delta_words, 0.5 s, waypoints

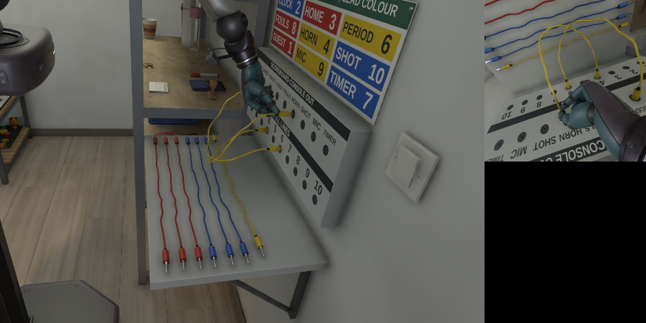R 126 334 836, 77 41 -49, -15 86 48, 0, tips 15 38 124, 17 54 126, 6 44 72, -10 40 64, -21 39 58. Base. Camera 607, 7 51 86, 99 -13 0

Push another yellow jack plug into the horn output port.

R right 11 up 2 away 2t501511496i501488496m501500494r500500494l501501495 B501500500
